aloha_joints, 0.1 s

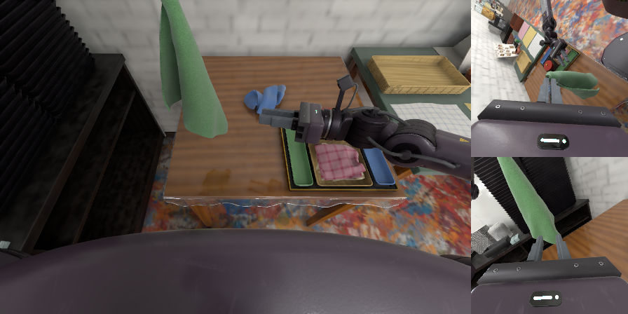R joints 101 82 -124 131 4 25 -87, 422 -71 921, 28 95 -12, 88 -30 -37, 26. L joints 147 57 -113 99 -45 65 -153, 453 113 1163, 0 -80 -60, -53 51 -68, 2. Torso joints 558. Base. Head 0 60. Camera 121 0 1252, 50 0 -87, 0 -100 0
[2.558, 0.996, -1.976, 1.735, -0.784, 1.139, -2.667, 0.02, 1.762, 1.437, -2.160, 2.287, 0.075, 0.435, -1.519, 0.23, 0.558, 0.000, 0.000, 0.000, 0.000, 1.046]

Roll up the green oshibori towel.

[2.483, 1.061, -1.916, 1.759, -0.692, 1.121, -2.634, 0.03, 1.679, 1.403, -2.185, 2.296, 0.253, 0.395, -1.666, 0.23, 0.558, 0.000, 0.000, 0.000, 0.000, 1.046]
